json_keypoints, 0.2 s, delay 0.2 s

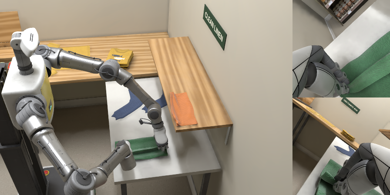R 484 -146 800, 0 42 -91, 1 91 42, 0, tips 17 40 135, 22 56 136, 7 57 136, -11 52 131. L 709 -144 802, 17 24 -96, -11 97 22, 0, tips 17 -40 135, 24 -54 135, 10 -58 138, -11 -51 131. Base. Camera 444 -1324 2194, 11 76 -64, 99 -15 0
{"right": {"points": [484.4, -196.6, 909.1, 483.9, -155.1, 796.1, 484.0, -136.7, 804.7], "thumb": [16.7, 39.8, 134.6], "index": [22.5, 56.0, 136.1], "middle": [7.1, 56.7, 136.2], "ring": [-11.1, 51.7, 131.3]}, "left": {"points": [688.3, -172.4, 916.4, 707.5, -134.5, 803.8, 709.8, -153.9, 799.4], "thumb": [16.8, -40.5, 135.4], "index": [24.0, -53.6, 135.5], "middle": [9.6, -57.6, 138.3], "ring": [-11.1, -51.2, 131.2]}, "base": [0.0, 0.0, 0.000]}

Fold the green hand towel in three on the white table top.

{"right": {"points": [483.8, -195.3, 909.1, 483.2, -153.7, 796.1, 483.3, -135.6, 804.5], "thumb": [19.6, 65.4, 123.7], "index": [21.0, 38.3, 128.3], "middle": [5.7, 47.8, 131.9], "ring": [-11.1, 51.4, 131.2]}, "left": {"points": [688.1, -171.4, 916.3, 707.5, -133.4, 803.7, 709.8, -152.8, 799.4], "thumb": [20.8, -69.4, 123.4], "index": [21.8, -40.5, 129.8], "middle": [6.0, -43.3, 131.0], "ring": [-11.1, -51.1, 131.2]}, "base": [0.2, 0.0, 0.000]}
